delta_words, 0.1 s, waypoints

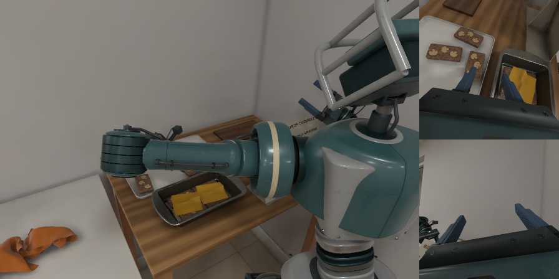R 358 356 889, -77 -45 45, 61 -28 75, 110. L -52 597 781, 57 69 45, 61 0 -79, 56. Base. Camera 678, 1 53 85, 100 -2 0

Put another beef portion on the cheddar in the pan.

R left 1 L left 3 down 10 away 36 ccw 1 B499500500
